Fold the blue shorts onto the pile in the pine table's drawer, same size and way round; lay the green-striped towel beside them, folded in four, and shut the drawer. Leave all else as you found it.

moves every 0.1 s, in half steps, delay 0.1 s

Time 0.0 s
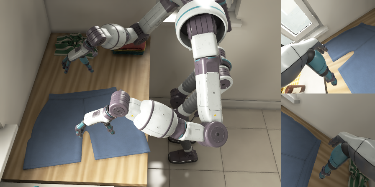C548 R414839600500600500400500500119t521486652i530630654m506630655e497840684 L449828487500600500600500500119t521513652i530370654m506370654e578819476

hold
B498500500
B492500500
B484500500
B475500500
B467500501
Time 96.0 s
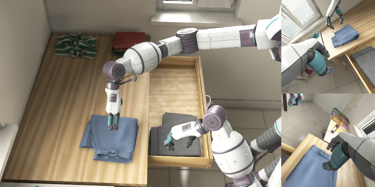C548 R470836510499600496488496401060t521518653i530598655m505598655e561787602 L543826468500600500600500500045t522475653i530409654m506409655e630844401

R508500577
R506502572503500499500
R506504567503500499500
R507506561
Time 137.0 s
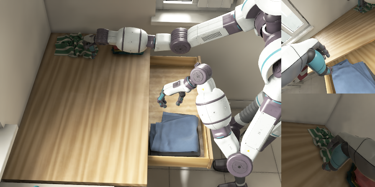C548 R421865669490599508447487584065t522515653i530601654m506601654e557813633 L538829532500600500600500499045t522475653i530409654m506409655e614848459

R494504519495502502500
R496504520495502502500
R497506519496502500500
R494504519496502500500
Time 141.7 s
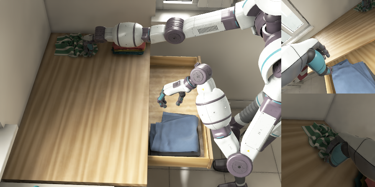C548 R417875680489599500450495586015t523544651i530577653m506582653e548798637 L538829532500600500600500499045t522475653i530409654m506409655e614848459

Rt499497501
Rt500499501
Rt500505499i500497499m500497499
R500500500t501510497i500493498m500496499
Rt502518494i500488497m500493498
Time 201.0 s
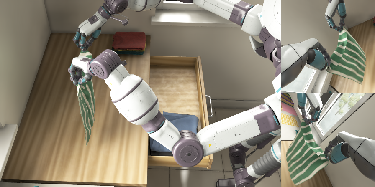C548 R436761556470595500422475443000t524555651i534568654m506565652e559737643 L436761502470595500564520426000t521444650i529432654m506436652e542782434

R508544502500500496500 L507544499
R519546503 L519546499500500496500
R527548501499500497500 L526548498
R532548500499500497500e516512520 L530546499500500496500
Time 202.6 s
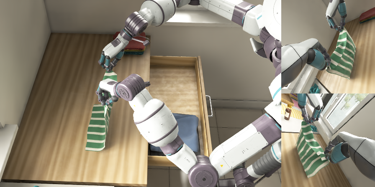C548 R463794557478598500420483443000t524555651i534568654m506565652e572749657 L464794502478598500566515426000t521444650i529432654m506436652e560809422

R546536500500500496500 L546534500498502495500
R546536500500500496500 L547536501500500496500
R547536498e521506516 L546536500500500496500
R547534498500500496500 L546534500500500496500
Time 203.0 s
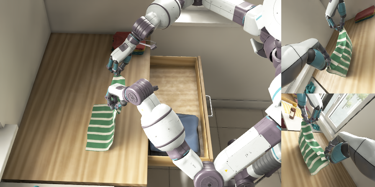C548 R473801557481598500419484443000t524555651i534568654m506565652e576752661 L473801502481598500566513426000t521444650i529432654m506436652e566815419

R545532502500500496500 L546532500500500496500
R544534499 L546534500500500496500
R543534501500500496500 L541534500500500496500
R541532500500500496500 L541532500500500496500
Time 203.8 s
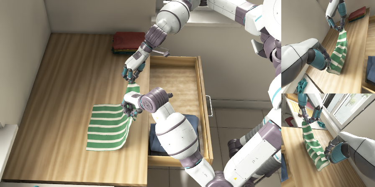C548 R490814557486599500419488442000t524555651i534568654m506565652e584756667 L491814502485599500566510426000t521444650i529432654m506436652e578825414

R533522498500500496500 L532522500500500496500
R532524500 L532524500498500495500
R530522500500500496500 L530522499i500520492
R527520501 L530520500500500496500
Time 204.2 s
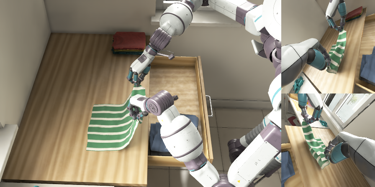C548 R497818557488599500419490442000t524555651i534568654m506565652e587757668 L497818502488599500567508426000t521444650i529432654m506436652e583829412

R526520498500500496500 L527518501
R524516497 L522516501500500496500t504477489m500505498
R519512499499500497500 L518514501
R511508501499500497500 L512508500499500497500
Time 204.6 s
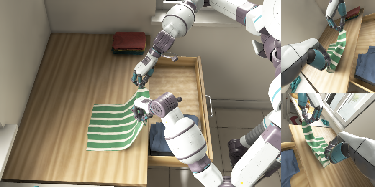C548 R502822557490600500419492442000t524555651i534568654m506565652e589759669 L503822502491600500567506426000t521444650i529433654m506437652e587831411

L504502500i500520491
hold
R500500500
Lt505476489
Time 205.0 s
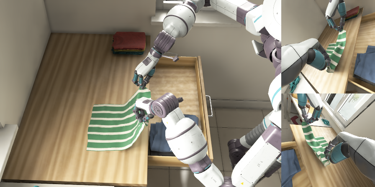C548 R503823557491600500419493442000t524555651i534568654m506565652e590759670 L504823502491600500567506426000t520444650i526432654m506437652e588831410

hold
Rt501524489 Lm501505498
hold
hold
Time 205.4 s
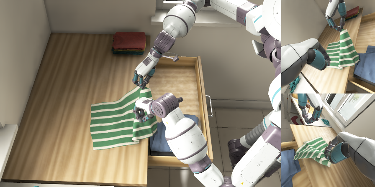C548 R503823557491600500419493442000t524555651i534568654m506565652e590759670 L504823502491600500567506426000t520444651i526433654m506437652e588831410

Lm500505497
Rt501524488m500495497
hold
Lt504481491i503517493m500503498
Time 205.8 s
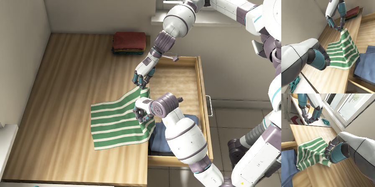C548 R503823557491600500419493442000t524555651i534568654m506565652e590759670 L504823502491600500567506426000t520444651i526433654m506438652e588831410

Lt503488495i503512496m500501500
Lt502495498i502507498m499498501
Lt500503500i501502500m499496502
Lt500506501i501499500m499495502
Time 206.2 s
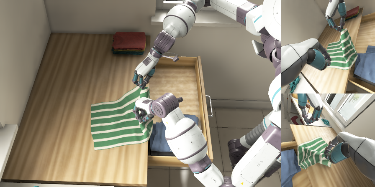C548 R503823557491600500419493442000t524555651i534568654m506565652e590759670 L504823502491600500567506426000t521445651i530432655m505436653e588831411

Lm500497501
Li500499500
Lt502489496i499508497m501504498
Lt503476490i499516493m501508496
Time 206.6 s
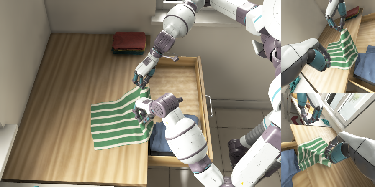C548 R503823557491600500419493442000t524555651i534568654m506565652e590759670 L504823502491600500567506426000t521450651i531432654m505433654e588831411

Lt500505502i500500501m500502501
Lt500507503
Lt500505502
Lt500501501i500501500
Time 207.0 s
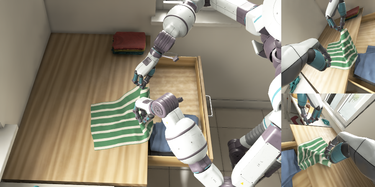C548 R503823557491600500419493442000t524555651i534568654m506565652e590759670 L504823502491600500567506426000t521451652i531433655m505435654e588831411

Lt500499500
Lt500498500i500501500
Lt502491496i499508497m501504498
Lt503479491i499516493m501508496
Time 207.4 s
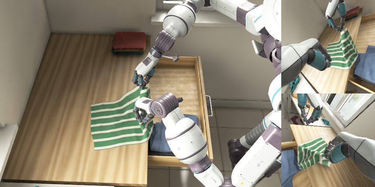C548 R503823557491600500419493442000t524555651i534568654m506565652e590759670 L504823502491600500567506426000t521450653i531434655m505436655e588831410

Lt504472487i498521490m501510495
Lt503481492i499515494m500506497
R505506503500502500500 Lt502487494i498510496m500501499
R517514507499504502500 Lt500507500i499494500m500491501
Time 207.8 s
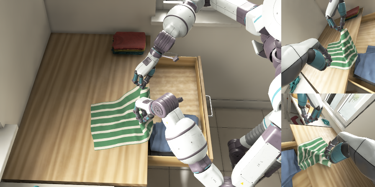C548 R503823557491600500419493442000t524555651i534568654m506565652e590759670 L504823502491600500567506426000t521446651i533437654m506439653e588831410

R527526513499504502500 Lt499529503i499472502m500469503
R534532517497506501500 Lt499536502i501464502m499463503
R537540520496508503500 Li499474500m500476500
R539546521496508503500e539510520 Lt500513500i498488499m500490499
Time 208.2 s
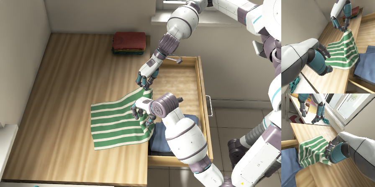C548 R509828559491600499417492446000t524555651i534568654m506565652e594761672 L504823502491600500567506426049t520476653i533407656m505406656e588831410

R540552522496508503500 Lt501504500
R540556522496510503500
R543562521496510503500 Lt501500500
R540564522496510503500 Li500501500
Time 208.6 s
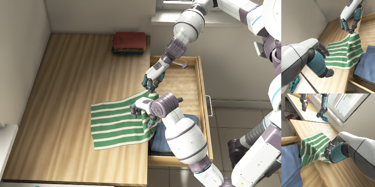C548 R517839564488599497413488451000t524555651i534568654m506565652e602764676 L504823502491600500567506426062t521484653i530401655m505402655e588831410

R539566521496510503500 Lt501499500i499501499
R534568521496510503500
R532566517496510503500
R527564517499510502500e520520502
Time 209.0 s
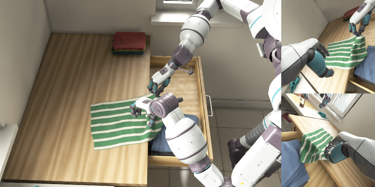C548 R524852568486599495411486458000t524555651i534568654m506565652e610769678 L504823502491600500567506426061t521483653i530402654m505402655e588831410

R524562515499510502500e515518502
R518558512498508504500
R517552511496506503500
R511542509497506501500
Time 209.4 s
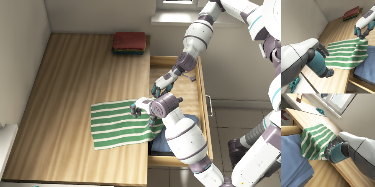C548 R529864571484599495408484464000t524556651i534568654m506565652e614773678 L504823502491600500567506426061t521483653i530402654m505402655e588831410

R508528507t501519491i495484493m500499499
R504516502t499497499i496500498m500513502
Rt498471503i498520501m500524503
Rt500466503i498524500m500528502
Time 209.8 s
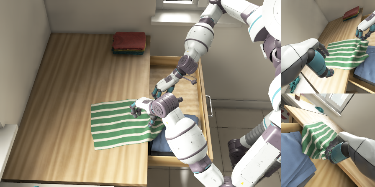C548 R530869572484599494408483466000t521553650i531570654m506572653e615776678 L504823502491600500567506426061t521483653i530402654m505402655e588831410

Rt500467502i498525501m500521501
Rt499484500i499514500
hold
Rt500499500
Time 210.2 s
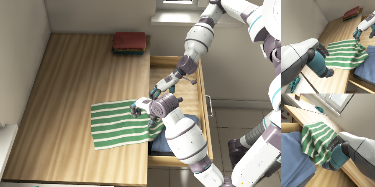C548 R530869572484599494408483466060t521518653i530598655m506598654e615776678 L504823502491600500567506426061t521483653i530402654m505402655e588831410

hold
hold
L496502500
L488504500500496500500
L479506500500490500500
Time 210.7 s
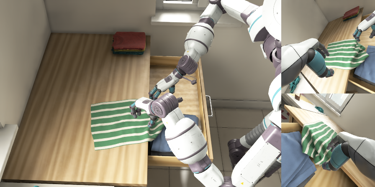C548 R530869572484599494408483466061t522517653i530598655m506598654e615776678 L503823502491600500567506426061t521483653i530402654m505402655e588831411

L475506500501488498500
R500492500500502500500 L470508500501488498500
R500476500 L468508500501486498500
R498460499500502500500 L465510501500484500500
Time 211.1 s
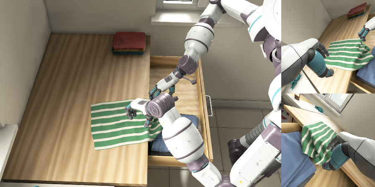C548 R530868572484599494407483467061t522517653i530598655m506598654e615776678 L498824502493600500573505432061t522483653i530402654m505402655e586831413

R494452499501502498500 L463512500500482500500
R482448499502504496500 L463514500500482500500
R469446499500504496500e479476500 L461516501500482500500
R456448496500504496500 L459518500500482500500
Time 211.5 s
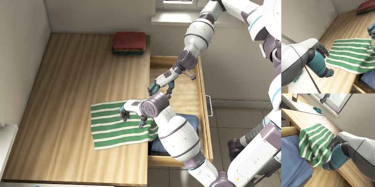C548 R528858572485599495406485468061t522517653i530598655m506598654e615773679 L491827502494600499581505441061t522483653i529402654m505402655e584832417

R445452497500504496500 L456520501501480498500
R436458497502504496500 L456520501503478499500
R426466498501504498500 L458524502500478500500
R420474497501506498500 L459528500500478500500
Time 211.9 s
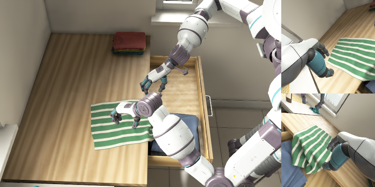C548 R516849571488599496405487471061t522517653i530598655m506598654e609770677 L482831502495600500588504453061t522483653i529402654m505402655e581832422

R414480498500506496500e442498473 L458528502500478500500
R411486496500506496500e436498467 L459530500500478500500
R406492496502506496500e438498468 L459530500500478500500
R409500495502506496500 L461534501501478498500
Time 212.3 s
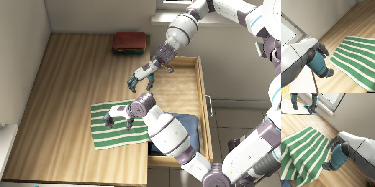C548 R499846570491600497404491475061t522517653i530598655m506598654e598770672 L474836502496600499594503467061t522483653i529402654m505402655e580833427

R408502497502506496500 L463534500501478498500
R411508496 L467534502500480500500
R411512496501504498500 L470534501500480500500
R413516496502506496500e445508456 L471536502502480501500
